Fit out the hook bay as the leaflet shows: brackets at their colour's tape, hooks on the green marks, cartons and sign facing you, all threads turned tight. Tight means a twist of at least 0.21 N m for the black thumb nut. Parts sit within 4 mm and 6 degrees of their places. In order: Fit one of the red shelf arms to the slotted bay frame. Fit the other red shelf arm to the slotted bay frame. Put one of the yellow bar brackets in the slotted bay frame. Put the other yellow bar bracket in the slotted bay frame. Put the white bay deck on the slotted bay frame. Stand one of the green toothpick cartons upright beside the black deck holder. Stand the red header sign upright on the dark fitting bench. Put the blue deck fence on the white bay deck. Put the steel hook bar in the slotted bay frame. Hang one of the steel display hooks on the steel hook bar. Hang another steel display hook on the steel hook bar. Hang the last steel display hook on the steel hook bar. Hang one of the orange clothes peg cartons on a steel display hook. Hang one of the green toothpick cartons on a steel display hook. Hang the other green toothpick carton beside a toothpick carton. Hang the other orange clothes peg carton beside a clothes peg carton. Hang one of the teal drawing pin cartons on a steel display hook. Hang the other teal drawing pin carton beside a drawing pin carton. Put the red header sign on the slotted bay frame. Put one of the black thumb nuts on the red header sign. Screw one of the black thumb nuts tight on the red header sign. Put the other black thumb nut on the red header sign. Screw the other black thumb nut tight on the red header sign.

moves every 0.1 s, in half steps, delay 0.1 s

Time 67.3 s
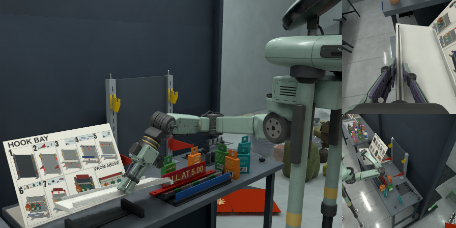C511 R463611504451574454444514582016e546583605

R545442536461560463500e533500522
R545446536459562463500
R545450536461562463500
R545452536459562461500
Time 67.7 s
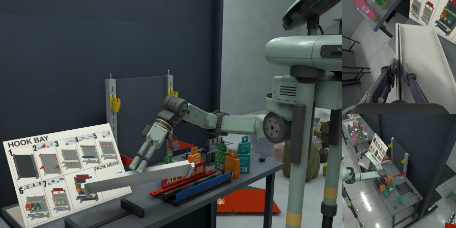C511 R473598512450574454492548587016e554584610

R543454537459562461500
R541458537459562461500
R541460535459560463500
R541462537459562461500
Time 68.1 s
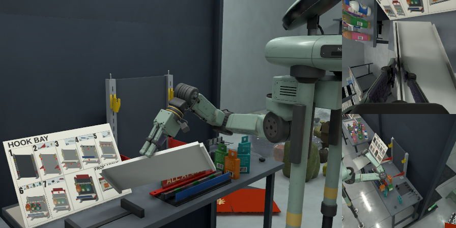C511 R482588520449574455543567561016e561583614

R539464537459562461500
R537466535459562461500
R539468535457562461500
R539468535457560463500
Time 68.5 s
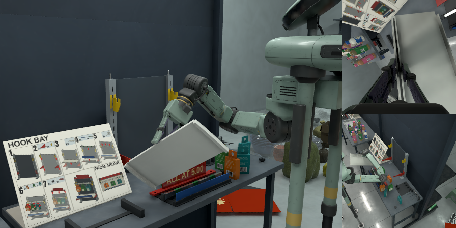C511 R492579529449574456581558504015e569581618

R539468539457562461500e542498513
R538472539457562461500e544492510
R538474539457562463500
R536474542457560463500
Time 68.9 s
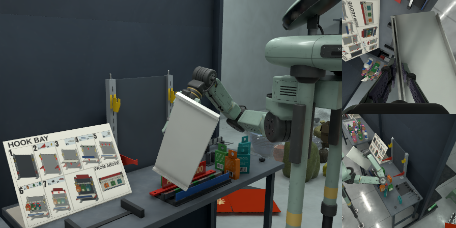C511 R500573536449574456582528451015e579580620

R536476544457562461500
R534480546455562462500
R533482548457562463500
R531484552455562464500
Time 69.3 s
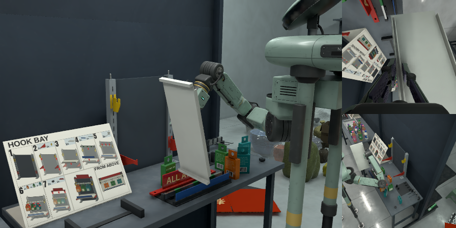C511 R508569545449574457554489416015e592577623

R529488553455562464500
R525494553455560466500
R522500556457560465500
R514504559457560465500
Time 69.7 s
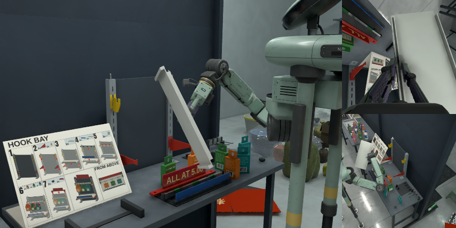C511 R514567557449574457504452412015e607575622

R508508561457562465500
R502514560457562467500e543504490
R498518559458560469500e541506491
R492524560457562467500e535498491
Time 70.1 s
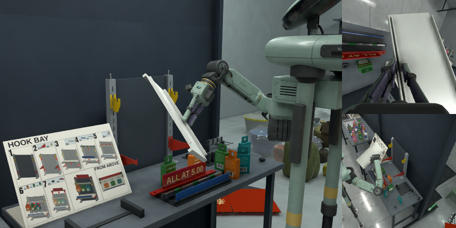C511 R516570570449575457453434441016e618574621

R488526560457564467500e531492492
R482530559455564468500e521488493
R479532557457560467500e514486496
R477540555459556467500
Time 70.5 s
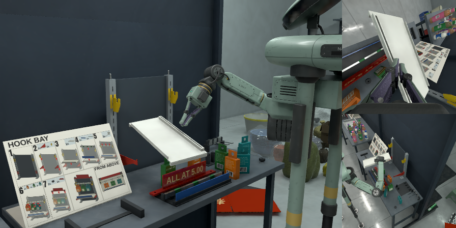C511 R513575582448574457420440493000e624572619

R484528534475536479500
hold
hold
R500500500500500500500
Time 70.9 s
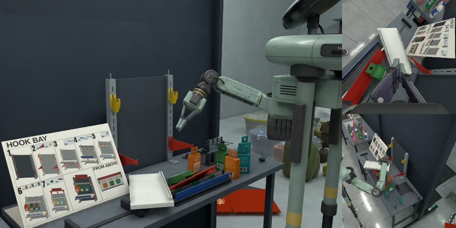C511 R510581590448574456414455526000e625571619

hold
hold
hold
hold
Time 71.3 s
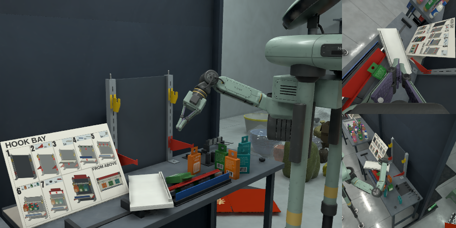C511 R510581590448574456414455526000e625571619

R488526487499494494524
R476556475496488486500
R467580464491478475500
R464590460485470466500
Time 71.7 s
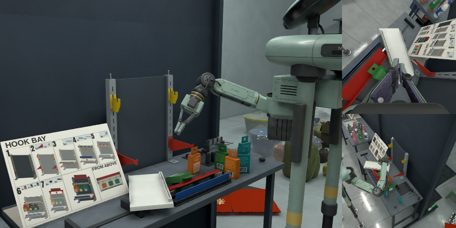C511 R508585588452575454412458524000e620571620

R464596456483464460500
R464594458481462460500
R464594456477464463500e368542491
R464590458478470469500e383548481
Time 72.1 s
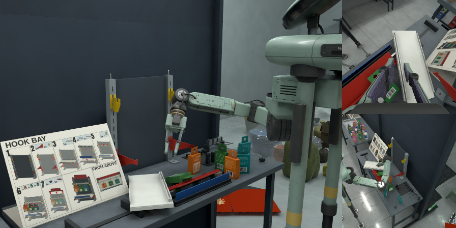C511 R500606579489576436401488502024e596575623

R474570471487482481500e425538482
R483548480495490491500
R493524491
hold
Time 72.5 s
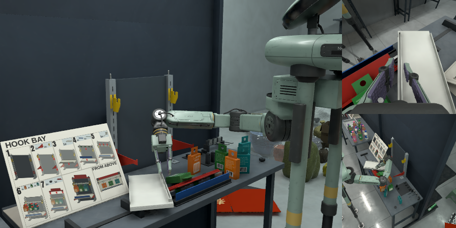C511 R494622572512568427401503486024e577583619

hold
hold
hold
R502518498
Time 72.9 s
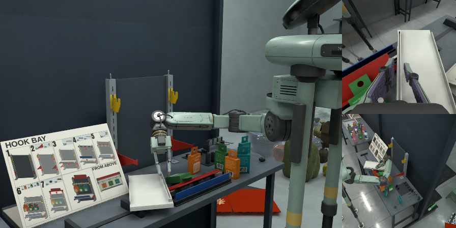C511 R494623572512568428401503486024e576584619

R501538496502502500500
R501542496
R502534498
R502526498
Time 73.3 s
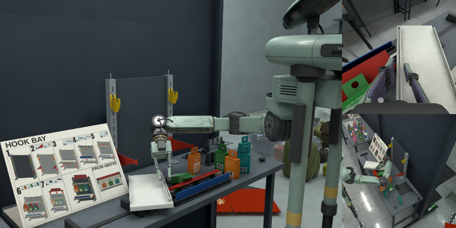C511 R494629571512569428401504487024e577586619

R500522498
R500512500
hold
hold
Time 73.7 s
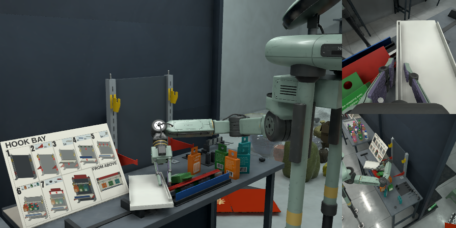C511 R494633571512568428401503487024e577588618

R500502500500500500476
hold
hold
hold
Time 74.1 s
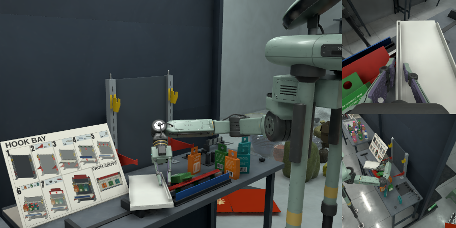C511 R494633571511568428401503487018e577589618

hold
hold
hold
hold
R502490500
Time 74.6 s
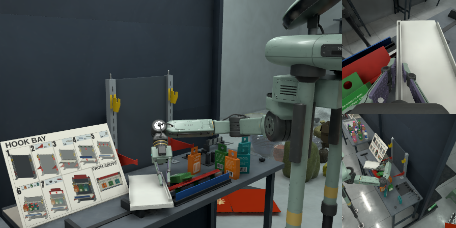C511 R494633571512568428401503487015e577589618

R504480499
R504468499
R506462501
R506464503499500504500
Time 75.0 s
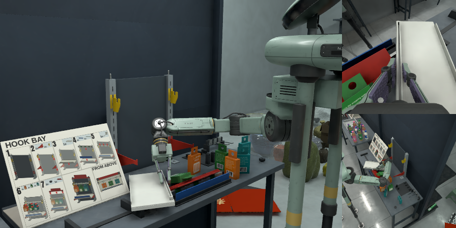C511 R495630571512569429401505487015e578587619

R504472501
R502484500
hold
hold
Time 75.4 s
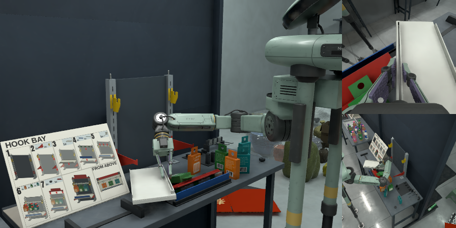C511 R496625571512569429401504487015e579584620

hold
hold
R516488498499502506500
R535480493501504510500
R555472491503508510500
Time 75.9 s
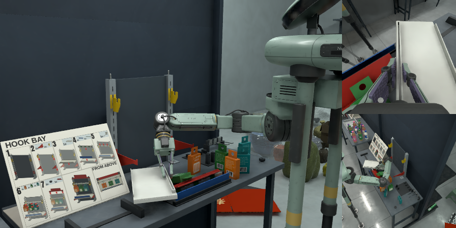C511 R497625570511569429401503488015e581584620

R563470490505510507500
R567464491505512505500e585492505
R566458493503514506500
R562450494501518506500
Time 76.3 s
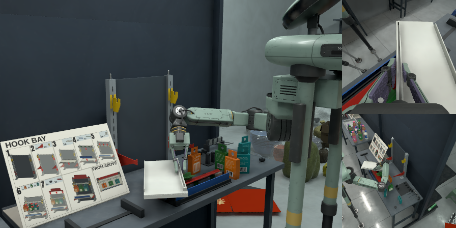C511 R512618568501573432400499497015e598582622

R552444497499520504500
R541438503498526502500
R530440512498530502500
R519448520498532502500
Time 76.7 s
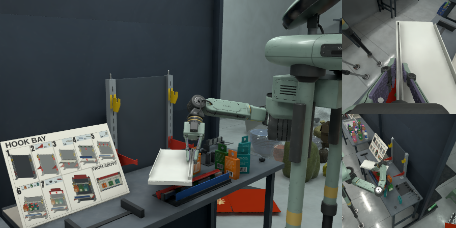C511 R522606568487574434401497515015e616577621

R510454527498532502500
R500462532498532502500e541486487
R491468540500532502500e531488488
R483474551500532502500
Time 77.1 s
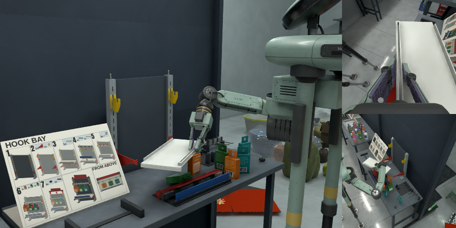C511 R524599573473574438407497537015e628573618

R478480559501530504500
R470486564501528504500
R464492565500526502500
R461498568500524502500
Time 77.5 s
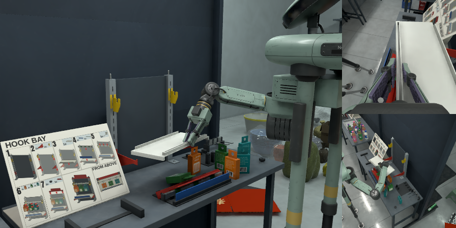C511 R518594587459573446419497559015e632569617

R459500568503520504500
R456502564503516504500e469502510
R454504565503514504500
R454510563503510504500
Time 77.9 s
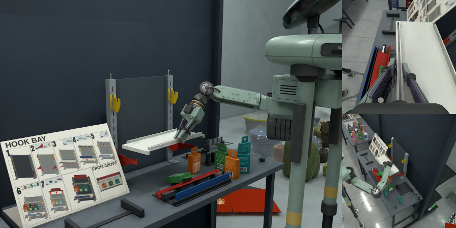C511 R510595599452574452427498569015e627568618

R455514558503508504500
R460524550503506504500
R467530539503504504500
R479526523
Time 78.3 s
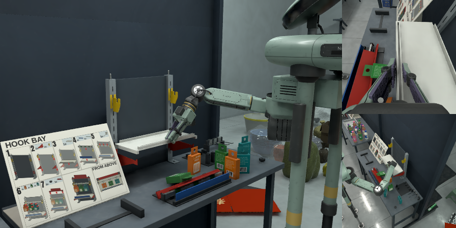C511 R500599612449573455432497573015e619569621

R489518511502502502500
R499508504
hold
hold
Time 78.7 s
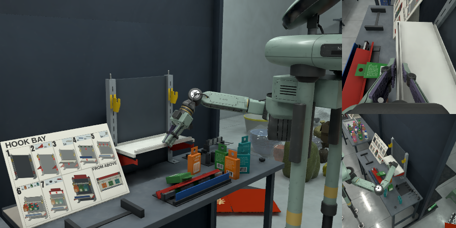C511 R497604615448574456433497574015e616571621

R500496500503500504500
hold
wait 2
R503506504501500504500
R501516508499502506500
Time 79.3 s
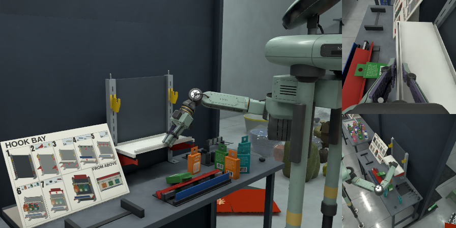C511 R497604615448574457433496574015e616571621

R499518506
R496512501502500502500
R496510499506500499500
R498510498506500501500
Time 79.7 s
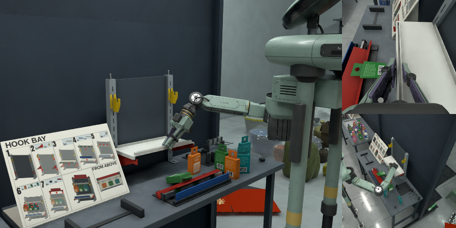C511 R497608616447572456434496575015e617574621

R500510500504500501500
R502510502504500503500
R500506502
R502502500502500502500
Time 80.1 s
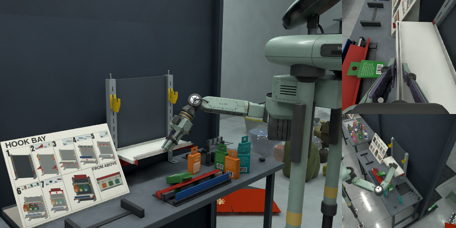C511 R496611616447574458434494575015e616574621

hold
hold
R500504500500500498510
R500504500500500498508
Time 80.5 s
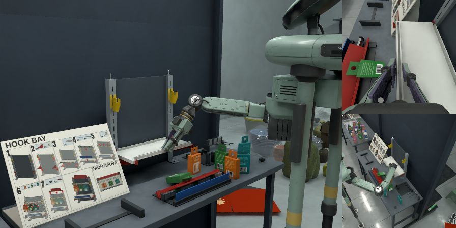C511 R496611616447574459434494575015e617574621

hold
R500502502502500502500
hold
hold
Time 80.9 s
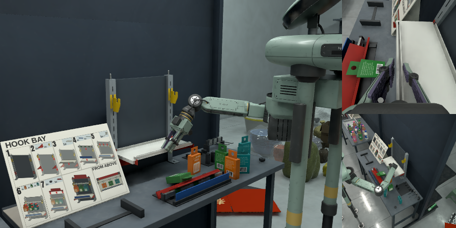C511 R496611616447574459433494574023e616574621

R505474505500500500540
R515448508506496501540e508478499
R530434496525482503540
R543436476543468506540
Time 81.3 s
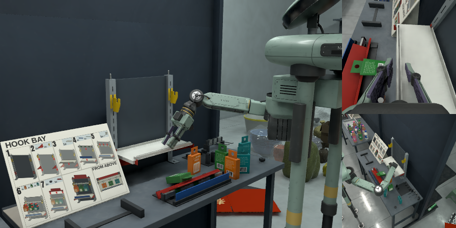C511 R499604617448575460432490572035e618572621

R549452459553456507540
R549472447557450505532
R544494440561446500500
R536512439558446496500
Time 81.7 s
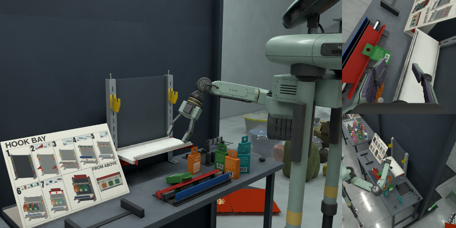C511 R509596607455586477414464537070e625561619

R528526440556444493500
R525536442555442491500
R517548449553442487500e468470504
R512558454550442483500
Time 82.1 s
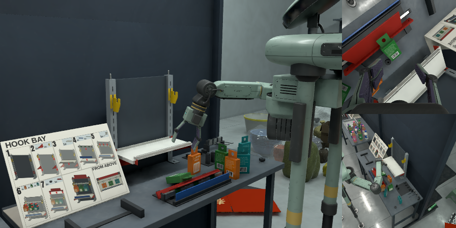C511 R515601596463593497408463489079e625551618

R505570461548442480500
R500574470543446478500
R495564480532460482500
R495546491520474487500
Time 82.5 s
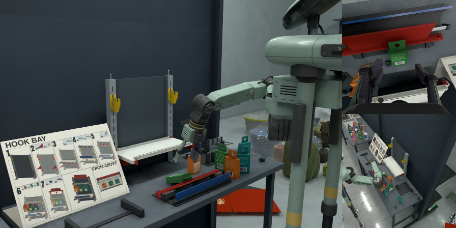C511 R516617587475595519422492438079e611545619

R497524496509488495500
hold
R500500500500500500500
hold
hold
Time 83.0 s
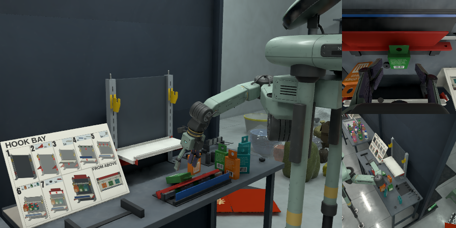C511 R515622586476594524427499432079e604544620

hold
R495522505
R489542510502500500500
R487552510
R489546510
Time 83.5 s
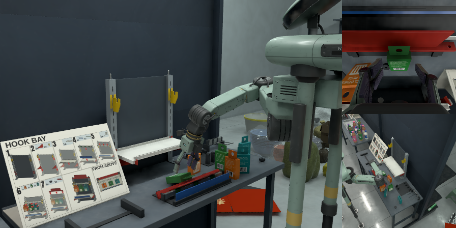C511 R514626588477594524427500432079e602547621

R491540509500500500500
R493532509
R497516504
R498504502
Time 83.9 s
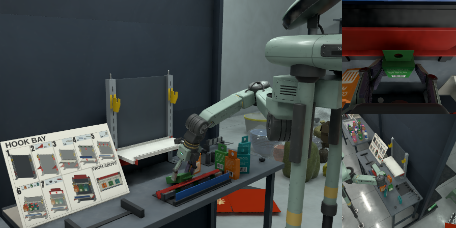C511 R512634589477594524427500431079e599552622

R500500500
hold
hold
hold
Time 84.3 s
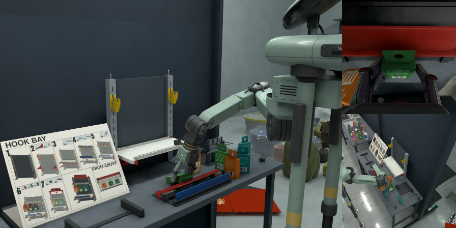C511 R512636590477594524427500431079e599552622

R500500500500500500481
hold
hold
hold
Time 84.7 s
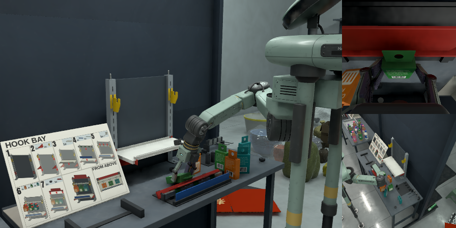C511 R512636590477594524427500431074e599552622

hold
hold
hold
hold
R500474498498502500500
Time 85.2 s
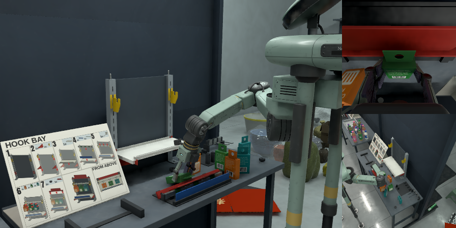C511 R512636590477594524427500431064e599552622

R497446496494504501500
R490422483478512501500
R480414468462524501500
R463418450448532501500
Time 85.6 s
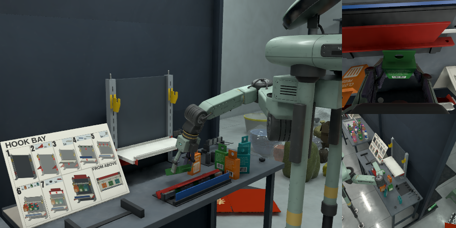C511 R510623587478596515423492437064e601549621

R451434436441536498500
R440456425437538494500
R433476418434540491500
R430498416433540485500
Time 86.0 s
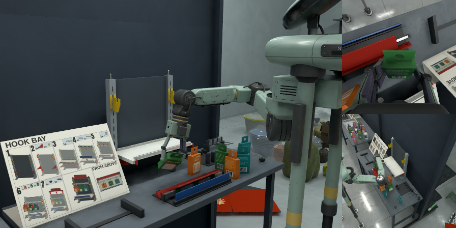C511 R500611573480596479409474468064e597553622

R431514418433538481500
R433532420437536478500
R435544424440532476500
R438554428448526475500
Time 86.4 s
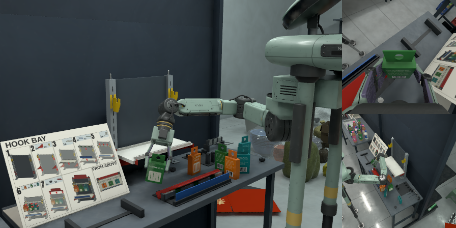C511 R487613558483582446402480502064e583568622

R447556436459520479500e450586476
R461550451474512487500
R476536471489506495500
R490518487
